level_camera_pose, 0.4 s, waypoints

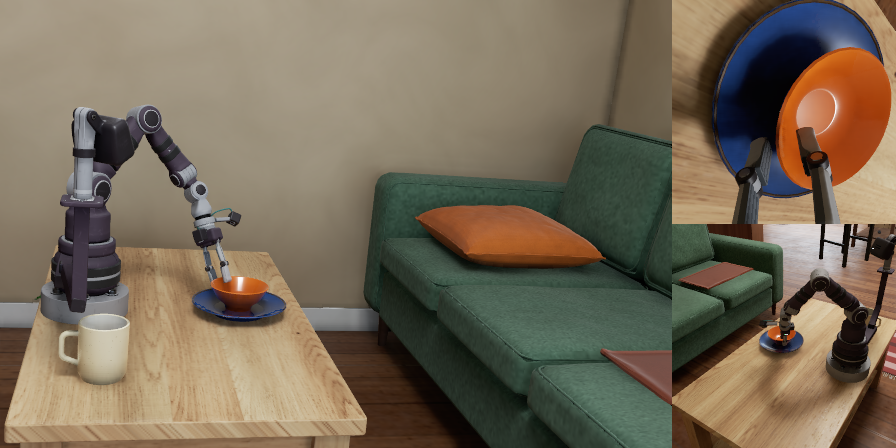R -197 531 1740, 37 89 -27, 80 -45 -40, 22. Camera 597, 2 22 98, 99 -10 0
R451633685537589473580455460022

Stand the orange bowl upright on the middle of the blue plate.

R448614687524595482585470456055
